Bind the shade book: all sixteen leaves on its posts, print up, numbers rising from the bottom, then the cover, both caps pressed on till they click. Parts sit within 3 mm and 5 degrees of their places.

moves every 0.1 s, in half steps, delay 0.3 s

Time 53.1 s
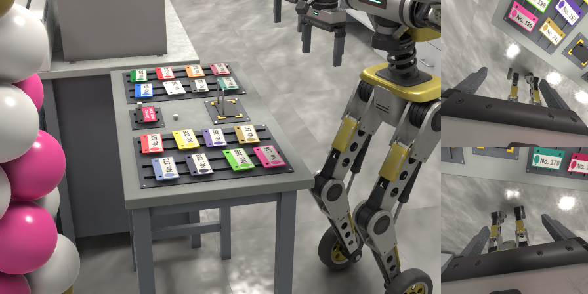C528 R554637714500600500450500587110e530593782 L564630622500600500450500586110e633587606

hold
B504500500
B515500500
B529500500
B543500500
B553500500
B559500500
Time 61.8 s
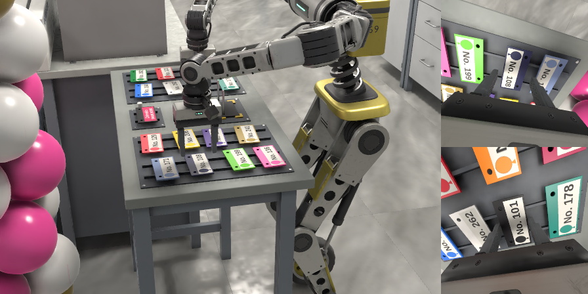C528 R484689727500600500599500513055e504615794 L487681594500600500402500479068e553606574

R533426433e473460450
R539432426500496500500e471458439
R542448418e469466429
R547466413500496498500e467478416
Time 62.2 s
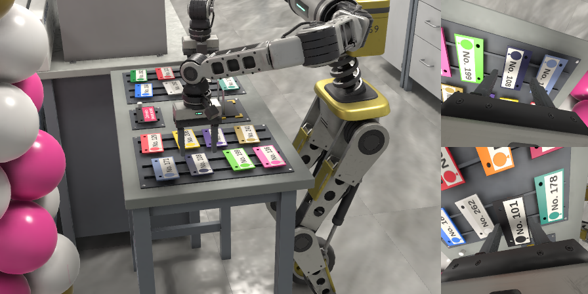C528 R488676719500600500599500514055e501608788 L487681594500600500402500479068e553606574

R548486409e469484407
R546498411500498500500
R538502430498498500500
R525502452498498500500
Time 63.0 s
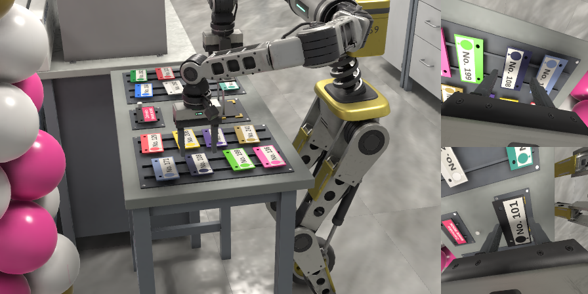C528 R504666688500600500598500518055e492602758 L487681594500600500402500479068e553606574

R503504486 L500516500
R505508472 L500532500
R505512472 L500536500
R504514480 L500528500
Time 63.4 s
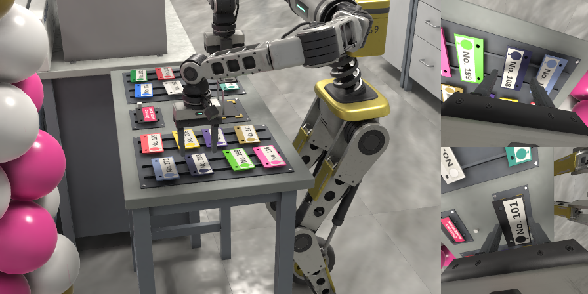C528 R505666687500600500598500518055e491602757 L487682594500600500402500479068e553607574

R502516492 L498518500
R500520498 L500514500
R500534500
R500548500
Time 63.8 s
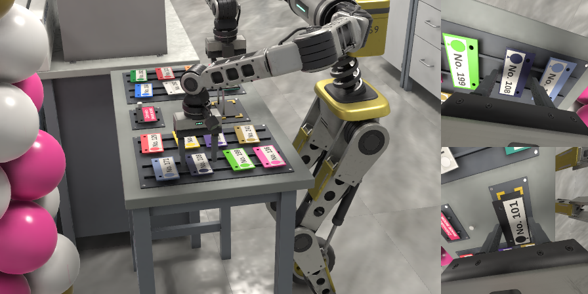C528 R506669683500600500598500518055e491603753 L487687594500600500402500479068e552609574

R500564500
R500572500 L500500500500500500480
R500560500
R500540500
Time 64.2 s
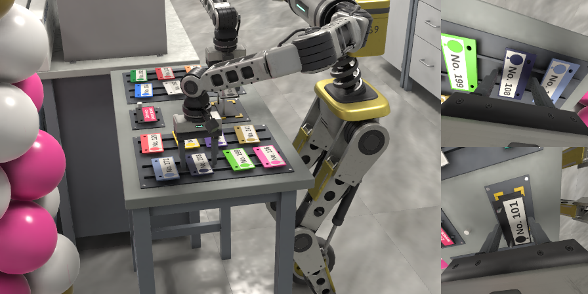C528 R506679683500600500598500518055e490609751 L487689594500600500402500479068e552609574

R500522500
R500510500500500500512
hold
L500500500500500500504
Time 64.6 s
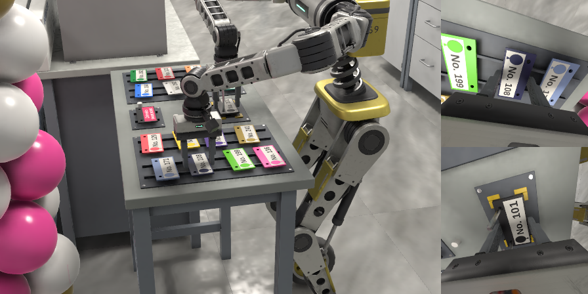C528 R506689683500600500598500518055e490614750 L487689594500600500402500479055e552609574

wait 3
R500482500 L499482504e500486502
R500462500 L502464513
R500432500e502458509 L510456545
R497412506e505448515 L520458575
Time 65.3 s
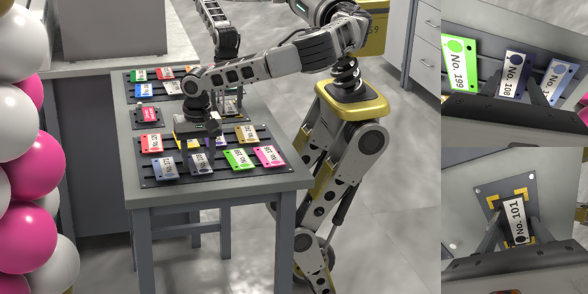C528 R506689683500600500598500518067e490614750 L487689594500600500402500479055e552608574

R481414525e509450540 L522462596
R466434550 L525470603500502498500
R452466572 L525474605
R443492583 L525474605
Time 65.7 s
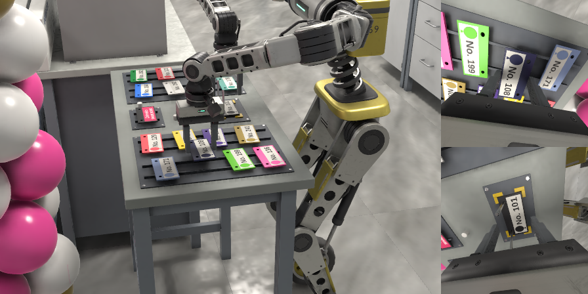C528 R505674683500600500598500518067e491604755 L489680606499600500402499479055e551603575

R439510586 L525472605e459472535
R439516586 L525472605500502500500e456468540
R441518586 L525474605e452472548
R441520586 L525478603e451476552
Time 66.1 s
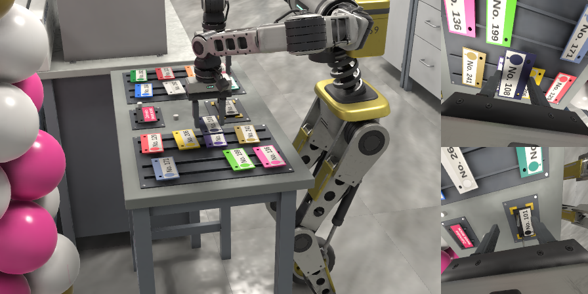C528 R494668699500600500598500518067e495604773 L495674628500600500402500479055e544599581

R439520584 L525480605e450478558
R441520584 L525486605e448482568
R441520586500500502500 L525492605502502500500e451482574
R439518586 L524494600
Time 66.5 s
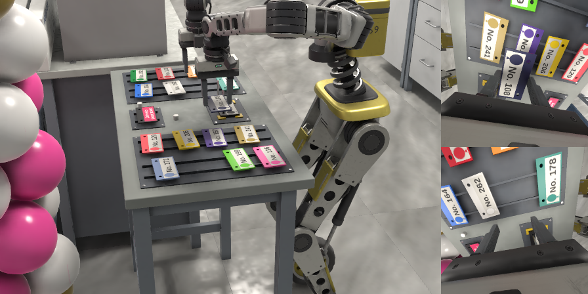C528 R483671715501600500598499518067e499607785 L499669648500600499402500480055e536594589

R441518584 L519496579
R441520584 L512500553500500498500
R441520582 L505500525
R444518579
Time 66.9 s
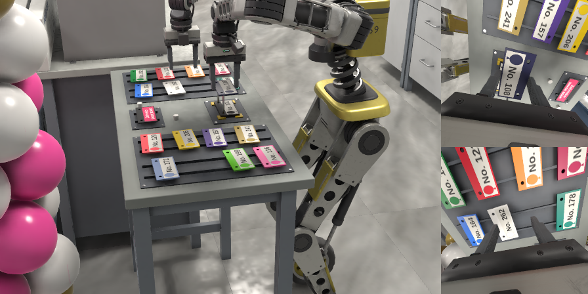C528 R468676736500600499598500518067e507611797 L505667672499600500402499481055e524590607

R458512561 L500500500
R472508541
R486504520
hold
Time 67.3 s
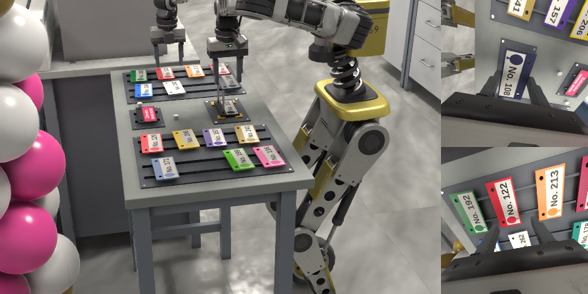C528 R458680752500600500598500518067e510613800 L507667677500600500402500481055e522590610

hold
hold
hold
R500518500 L497502514
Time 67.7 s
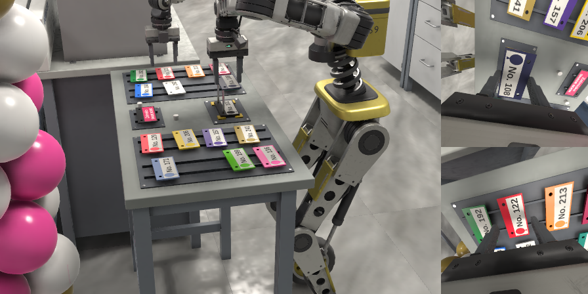C528 R454681757500600500598500518067e510614801 L507667677500600500402500481055e522590610

R502532500e495504495 L495506528500502500500
R502536500 L495508528
R500528500 L497510518
R502522500 L498514508
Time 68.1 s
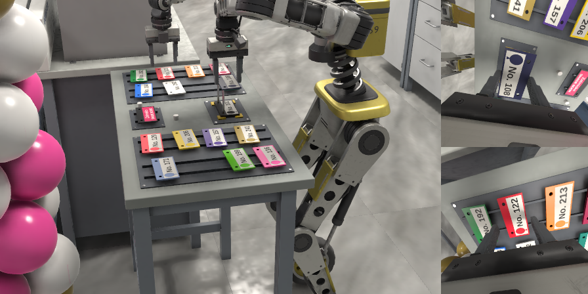C528 R454682757500600500598500518067e510614801 L506667678500600500402500481055e522590611

R500514500 L500520502
R500506500 L500532500
L500546500
L500562500
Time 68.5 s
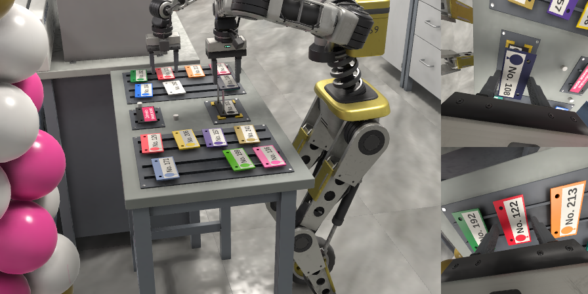C528 R454689757500600500598500518067e509616800 L505670682500600500402500482055e519592616

R500500500500500500481 L500568500
L500556500
L500538500
L500520500
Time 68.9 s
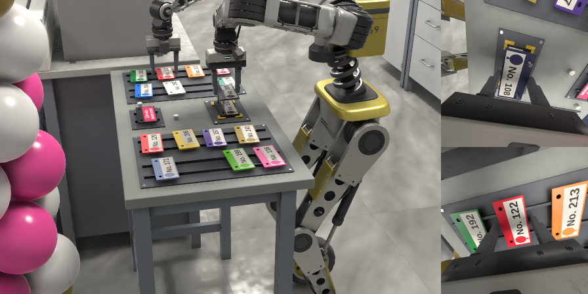C528 R454689757500600500598500518065e509616800 L506681682501600500402500482055e517599617

L500510500500500500512
R500500500500500500504
hold
hold
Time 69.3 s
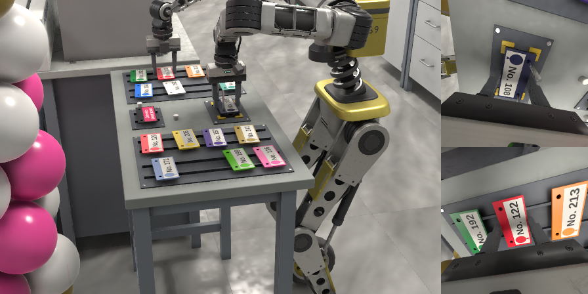C528 R454689757500600500598500518055e509616800 L505688682500600500402500482055e516602618

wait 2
R503482496 L500484500
R508464489 L500464498e509470496
R528454463 L498436498e514458489
R547458436 L493416493
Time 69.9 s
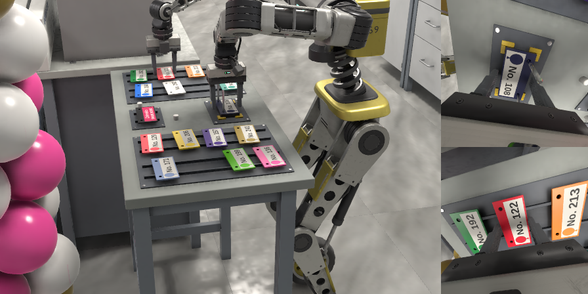C528 R454689757500600500598500518055e509616800 L505688683500600500402500482067e515602618

R558464419 L477418473
R561470414 L458436451500500500500
R562472412 L443466436
R564472412e474476465 L437490427
